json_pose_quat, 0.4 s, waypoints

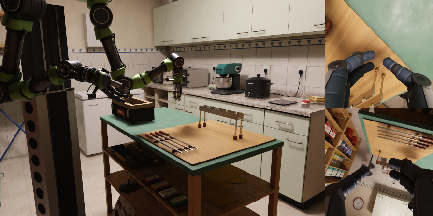R 439 -83 288, 54 59 -60, -84 41 -34, 34, tips 0 -26 146, 12 25 147, -12 25 147. L 396 523 186, 3 -16 -99, -15 98 -16, 14, tips 0 16 145, 12 -15 146, -12 -15 147. Base. Camera 1025 -883 440, -46 87 -20, 89 46 -2
{"right": {"position": [0.439, -0.083, 0.288], "rotation": [0.438, -0.535, 0.717, 0.087], "gripper": 0.034, "thumb": [0.000, -0.026, 0.146], "index": [0.012, 0.025, 0.147], "middle": [-0.012, 0.025, 0.147]}, "left": {"position": [0.396, 0.523, 0.186], "rotation": [0.009, -0.077, 0.994, -0.081], "gripper": 0.014, "thumb": [0.000, 0.016, 0.145], "index": [0.012, -0.015, 0.146], "middle": [-0.012, -0.015, 0.147]}, "base": [0.000, 0.000, 0.000]}

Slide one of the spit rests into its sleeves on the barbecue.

{"right": {"rotation": [0.438, -0.535, 0.717, 0.088], "index": [0.012, 0.025, 0.146]}, "left": {"position": [0.564, 0.503, 0.186], "rotation": [-0.008, 0.123, 0.988, -0.090]}}
